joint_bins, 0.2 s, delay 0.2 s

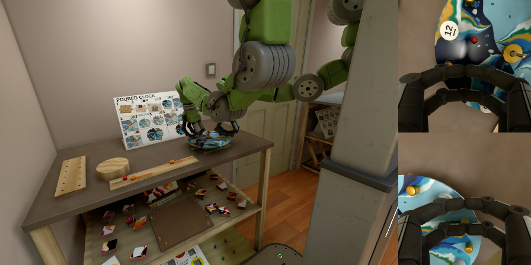R joints -34 -21 65 53 132 119 -44, 428 -5 880, 10 -10 -99, -81 -59 -2, 0, tips 18 -7 130, 18 6 130, -18 8 124, -18 -6 124. L joints -3 -6 45 64 51 -124 64, 512 139 885, 6 -13 -99, -96 -27 -2, 0, tips 19 7 130, 18 -6 130, -18 -8 127, -18 5 127. Torso joints 787. Base. Camera -230 537 1211, 81 -47 -34, -51 -86 -5

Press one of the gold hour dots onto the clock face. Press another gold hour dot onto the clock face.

127 126 135 129 123 136 123 0 128 130 126 128 124 126 128 124 126 128 132 126 128 127 130 129 129 126 129 0 128 128 128 128 128 128 128 128 128 128 128 128 128 128 128 128
